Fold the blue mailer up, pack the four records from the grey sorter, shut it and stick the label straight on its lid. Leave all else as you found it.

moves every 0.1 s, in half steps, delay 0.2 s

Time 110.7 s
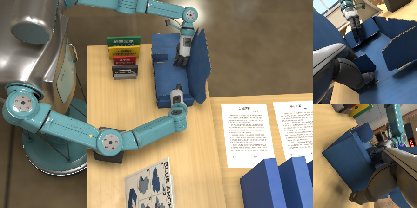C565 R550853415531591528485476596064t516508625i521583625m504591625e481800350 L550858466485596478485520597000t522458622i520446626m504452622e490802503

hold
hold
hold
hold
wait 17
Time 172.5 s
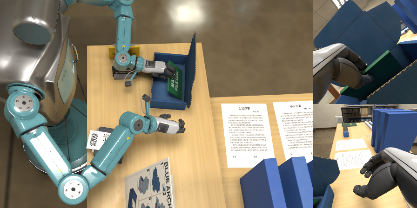C565 R540817380530577557589500454030t515524624i521569625m504570625e457788307 L539843439567574496426567504003t516462625i521444625m505444625e483809513

L512498500500500512500t500501500i500498500m500498500
L510502500500500520500t500502500i500498500m500497500
L504506500503500528500t500502500i500497500m500497500
L498510500503500538500t500509499i500492500m500492500
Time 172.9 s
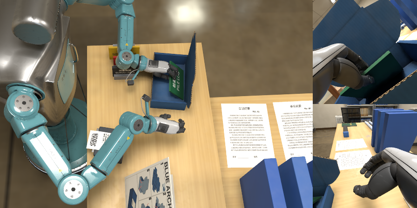C565 R540817380530577557589500454030t515524624i521569625m504570625e457788307 L541843439561580497421561504006t516464625i521442625m505443625e484807513

L494514500503500544500t500514499i500490500m500490500e516474498
L492516500503500544500t500514498e516474496
L490520500503500542500t499510499e514480494
L490522500503500542500
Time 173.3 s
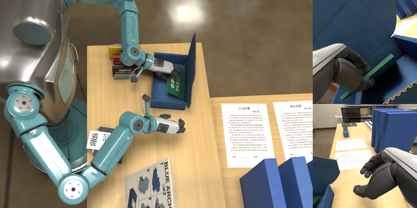C565 R540817380530577557589500454030t515524624i521569625m504570625e457788307 L540846439538592498408538505022t516472624i521435625m504435625e486803513

L492522500503500540500
L490522500501500536500t500499500
L490520500501500532500t500497500
L488508500502500524500t501495500i500503499m500502500
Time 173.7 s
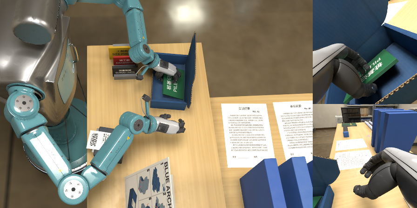C565 R540817380530577557589500454030t515524624i521569625m504570625e457788307 L537850439509600500401509505036t515482623i521431626m504431625e489800511

L488490500502500516500t501490499i500507498m500503499
L490466500500500504500t500499501i500499500m499500500
L496446500500500496500i500498501m500499500
L498434500500500492500t500497500i500501500m500501500e510468508
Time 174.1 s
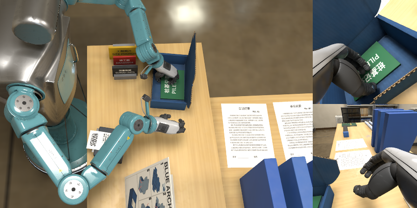C565 R540817380530577557589500454030t515524624i521569625m504570625e457788307 L534852439491600501400491505030t515478623i521434625m504432625e490799510

L500436500500500492500t500499500i500498500m500499500
L500460502t500498500
hold
hold
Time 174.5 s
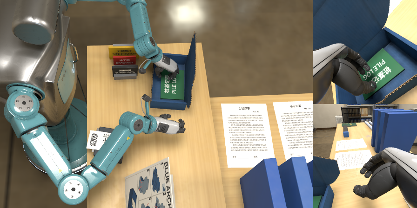C565 R540817380530577557589500454030t515524624i521569625m504570625e457788307 L534839439496600500400496505027t516475624i521434625m504432625e491794511

hold
L478484514498524500500
L457468531498548498500
L443458543498560496500
